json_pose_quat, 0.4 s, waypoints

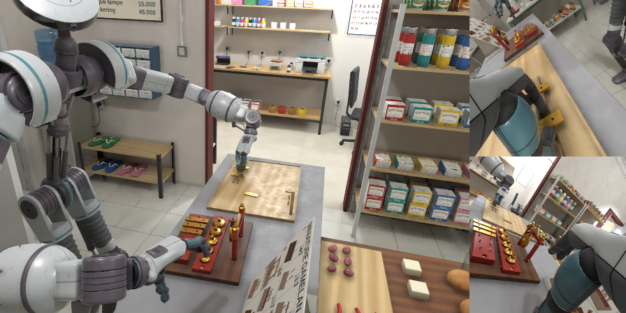R 620 -355 994, 22 43 -87, 37 79 49, 119, tips 21 -14 152, 30 130 154, 6 130 154. L 546 505 877, 0 -4 -100, -4 100 -4, 15, tips 24 -33 133, 26 -83 135, 9 -54 92. Base. Camera 909 -969 1620, -24 88 -41, 96 28 4
{"right": {"position": [0.620, -0.355, 0.994], "rotation": [0.060, 0.214, 0.944, 0.243], "gripper": 0.119, "thumb": [0.021, -0.014, 0.152], "index": [0.030, 0.130, 0.154], "middle": [0.006, 0.130, 0.154]}, "left": {"position": [0.546, 0.505, 0.877], "rotation": [0.002, 0.022, -1.000, 0.022], "gripper": 0.015, "thumb": [0.024, -0.033, 0.133], "index": [0.026, -0.083, 0.135], "middle": [0.009, -0.054, 0.092]}, "base": [0.000, 0.000, 0.000]}

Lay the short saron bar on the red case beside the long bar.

{"right": {"middle": [0.006, 0.130, 0.155]}, "left": {"rotation": [0.003, 0.027, -0.999, 0.021], "gripper": 0.010, "thumb": [0.024, -0.036, 0.133], "index": [0.027, -0.078, 0.135], "middle": [0.008, -0.054, 0.092]}}
